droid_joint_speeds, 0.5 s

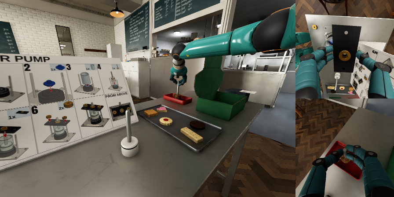R joints 66 70 -55 60 -135 66 -19, 621 -638 127, 41 -58 -70, -83 -56 -2, 3, tips 0 -11 146, 12 10 146, -12 9 146. L joints 91 57 -60 98 -83 101 62, 461 164 208, -1 0 -100, 100 0 -1, 53, tips 0 35 145, 12 -34 146, -12 -34 146. Torso joints 483. Base. Head -37 17. Camera 183 -57 234, 76 -58 -30, -60 -80 0

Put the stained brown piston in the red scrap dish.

[-0.01, -0.01, 0.00, -0.01, -0.01, -0.02, 0.01, 1.00, 0.000, -0.023, 0.010, 0.000, 0.021, 0.009, 0.000, 0.014, 0.005, 0.00, 0.00, 0.00, 0.00, 0.00, 0.00, 0.00, 0.70, 0.000, 0.000, 0.000, 0.000, 0.000, 0.000, 0.000, 0.000, 0.000, 0.000, 0.000, 0.000, 0.000, 0.00, 0.00]
